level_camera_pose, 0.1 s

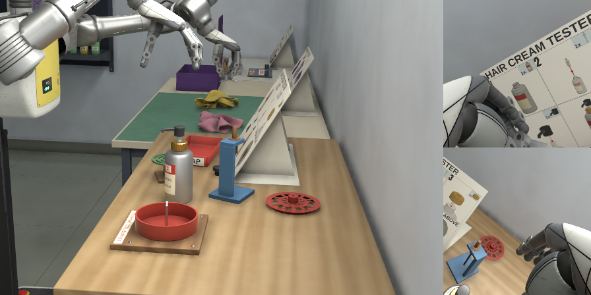R -116 215 1409, 0 100 0, 100 0 -3, 104, tips 9 -10 133, 25 112 135, 7 113 135, -11 113 131. L 24 324 1901, 0 100 0, -98 0 -22, 9, tips 16 -37 134, 25 -62 135, 6 -62 135, -11 -56 131. Base. Camera 577, 1 29 96, 100 -3 0
R471554602500600500600500497104t500500500i500500500m500500500r500500500 L506581725500600500402500478009t500500500i500500500m500500500r500500500 B500500500

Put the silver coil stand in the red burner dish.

L506581725500600500402500478000t500490497i498508497m500502499 B504454500
